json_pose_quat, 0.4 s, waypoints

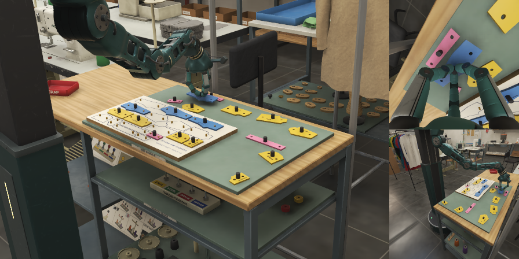R 655 274 50, 10 3 -99, -96 -26 -11, 6, tips 0 -10 152, 10 5 152, -11 7 152. Base. Camera -480 -1097 725, 56 71 -42, 77 -64 -5
{"arm": {"position": [0.655, 0.274, 0.050], "rotation": [0.045, -0.793, 0.606, -0.031], "gripper": 0.006, "thumb": [0.000, -0.010, 0.152], "index": [0.010, 0.005, 0.152], "middle": [-0.011, 0.007, 0.152]}, "base": [0.000, 0.000, 0.000]}

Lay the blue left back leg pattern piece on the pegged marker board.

{"arm": {"position": [0.603, 0.304, 0.079], "rotation": [0.040, -0.794, 0.606, -0.030], "gripper": 0.000, "thumb": [0.000, 0.004, 0.145], "index": [-0.008, -0.005, 0.140], "middle": [0.007, -0.004, 0.140]}}
